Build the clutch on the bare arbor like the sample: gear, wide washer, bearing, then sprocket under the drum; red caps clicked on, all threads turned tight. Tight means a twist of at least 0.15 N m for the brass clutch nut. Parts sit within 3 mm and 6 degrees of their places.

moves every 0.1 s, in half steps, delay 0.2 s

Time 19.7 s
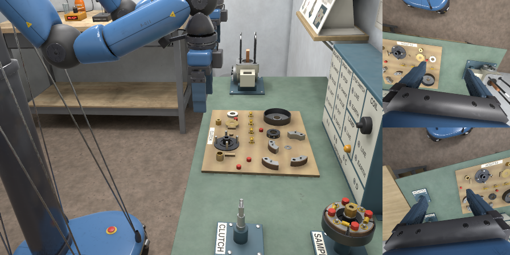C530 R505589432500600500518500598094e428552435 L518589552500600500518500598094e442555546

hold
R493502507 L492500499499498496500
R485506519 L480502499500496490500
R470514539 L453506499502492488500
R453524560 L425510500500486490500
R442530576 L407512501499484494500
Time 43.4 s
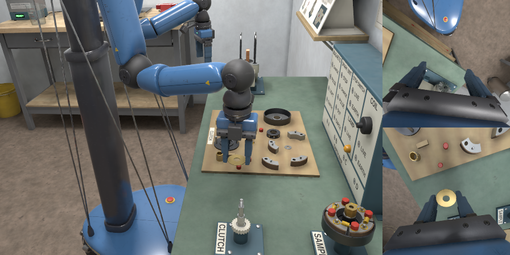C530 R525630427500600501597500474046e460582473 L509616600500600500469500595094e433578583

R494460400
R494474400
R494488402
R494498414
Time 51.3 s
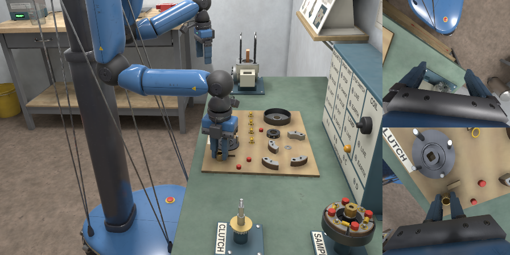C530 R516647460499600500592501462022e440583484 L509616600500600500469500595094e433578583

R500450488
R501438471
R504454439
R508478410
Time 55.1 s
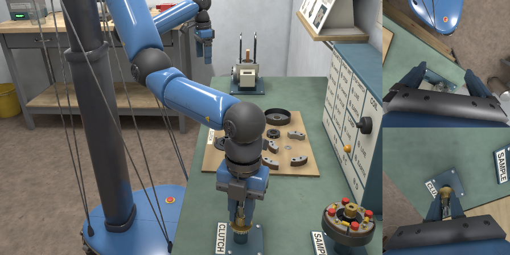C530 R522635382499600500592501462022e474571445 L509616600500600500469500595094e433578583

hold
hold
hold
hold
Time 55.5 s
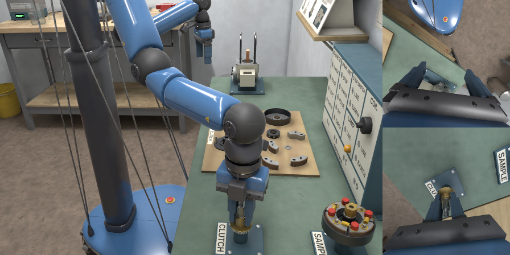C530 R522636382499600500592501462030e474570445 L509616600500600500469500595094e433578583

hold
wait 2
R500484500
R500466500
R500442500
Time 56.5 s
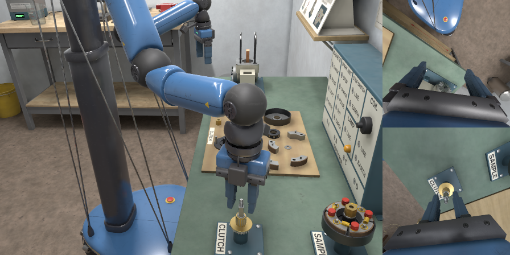C530 R522624382500600500592500462033e474571446 L509616600500600500469500595094e433578583

R535506592502494500521
R536524595502494500500
R534534594500494500500
R533538592500494500500
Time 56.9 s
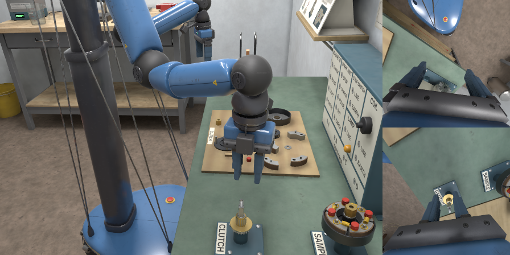C530 R528618398500600500594500465033e473574454 L509616600500600500469500595094e433578583

R533540590502494500500
R535538592502494500500
R535534594500494500500
R536526595500494500500
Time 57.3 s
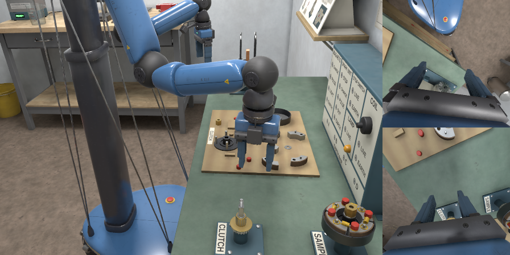C530 R535627418500600500595500470054e471578465 L509616600500600500469500595094e433578583

R534520596502492500500
R536512595502492498500
R536508597500494498500
R536506599500494500500
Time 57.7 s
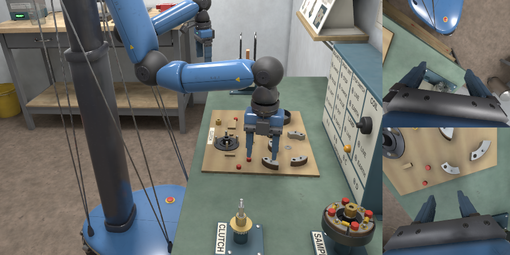C530 R543633439499600500597501475054e471579472 L509616600500600500469500595094e433578583

R536504597502494500500
R538502597502494500500
R538504597502492500500
R536504597502492500500
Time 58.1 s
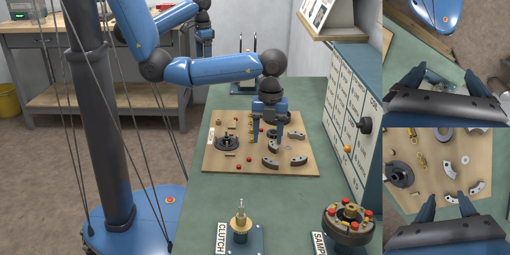C530 R551634461500600499598500479054e473579477 L509616600500600500469500595094e433578583

R534504594500494500500
R531508580500496500500
R524516561502496500500
R512520537
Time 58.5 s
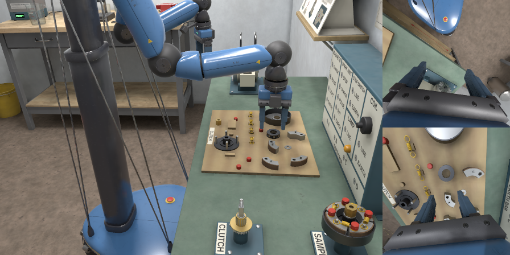C530 R559635483499600499599501485054e480577483 L509616600500600500469500595094e433578583

R505520515
R501512504
hold
hold
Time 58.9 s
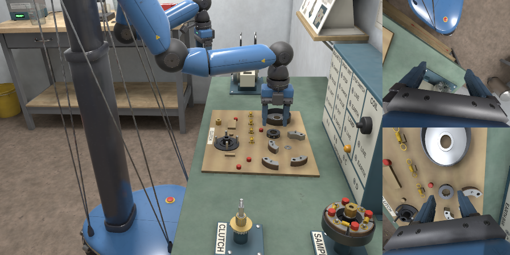C530 R563640492499600500599501486054e484575485 L509616600500600500469500595094e433578583

hold
hold
R500512498
R498524498
R498532500
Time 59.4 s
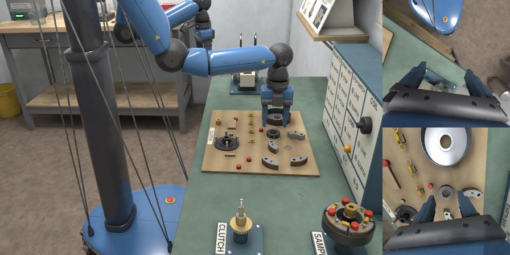C530 R563640492500600500599501486054e484575485 L509616600500600500469500595094e433578583

R500536500
R500528500
R500516500
hold
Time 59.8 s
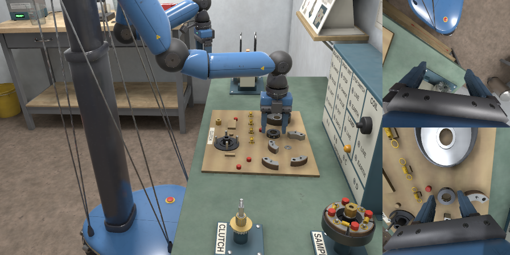C530 R562647492499600500599501487054e484575485 L509616600500600500469500595094e433578583

hold
R500500500500500498479
hold
hold
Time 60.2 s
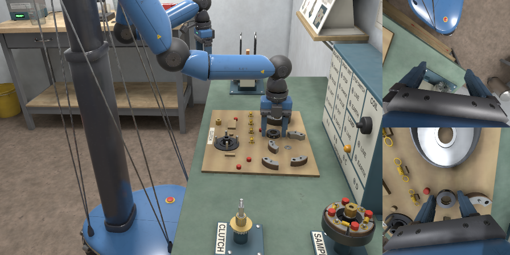C530 R563649492500600500599500486054e485575485 L509616600500600500469500595094e433578583

R500498500
hold
hold
hold
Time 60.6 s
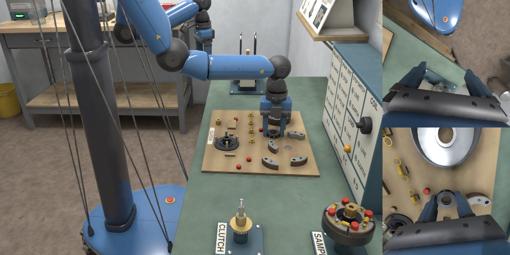C530 R562649492500600500599500487043e484575485 L509616600500600500469500595094e433578583

hold
R500484500
R500466498
R497444492
R491432479
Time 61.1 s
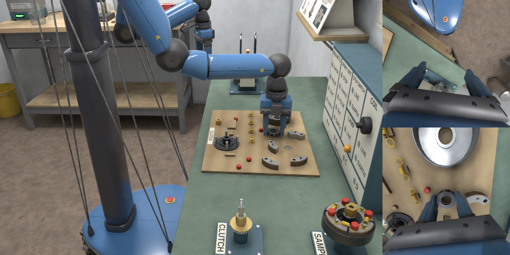C530 R563647492500600500599500487043e484575485 L509616600500600500469500595094e433578583

R479452445
R468480414
R461496399
R461498397
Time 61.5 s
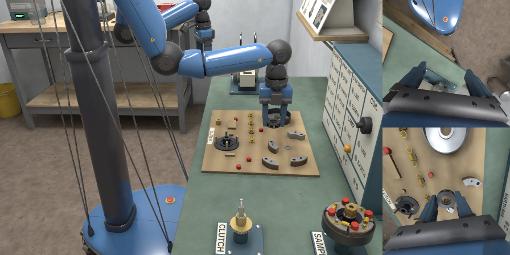C530 R559636483501600500599499487043e480577483 L509616600500600500469500595094e433578583

R461498397
R461498399
R463496399
R463496399
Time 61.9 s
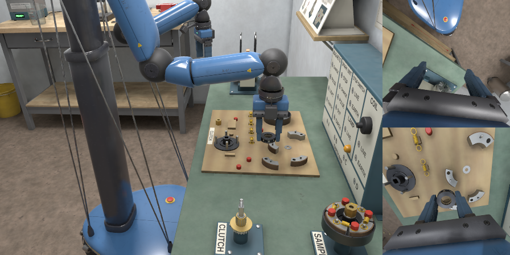C530 R551635460501600501599500486043e473579477 L509616599500600500469500595094e433578583

R463490399
R463484399
R464472403
R464462405
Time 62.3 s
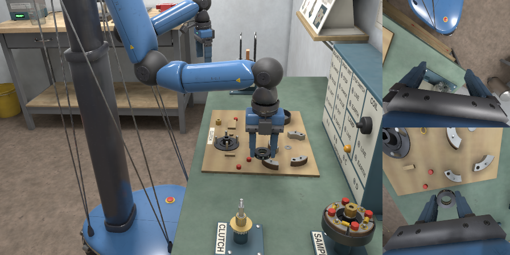C530 R543634438501600501599500487043e470579472 L509616600500600500469500595094e433578583

R467454408
R467450410
R465452408
R465458408
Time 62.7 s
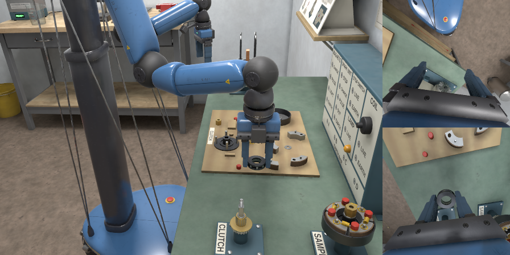C530 R535625417501600500599500487043e471578465 L509616600500600500469500595094e433578583

R466472406
R466486406
R470496418
R475502435
